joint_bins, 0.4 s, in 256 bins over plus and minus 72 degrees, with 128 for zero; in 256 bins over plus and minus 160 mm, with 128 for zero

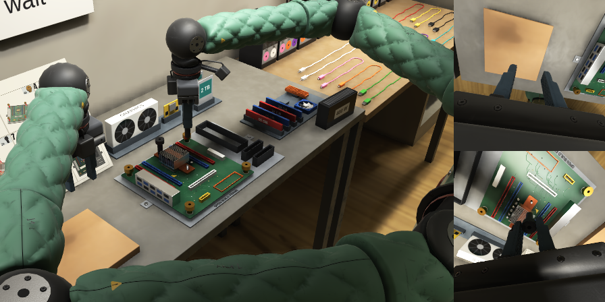R joints 95 27 -86 101 -85 95 -149, 744 22 172, 0 0 -100, -70 72 0, 22. L joints 105 57 -100 106 -81 91 -136, 758 337 174, 0 -1 -100, -6 -100 1, 42. Torso joints 628. Camera 49 830 823, 48 -67 -57, -80 -60 3

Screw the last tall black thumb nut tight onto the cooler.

122 127 124 129 121 123 128 1 128 128 128 128 128 128 128 98 128
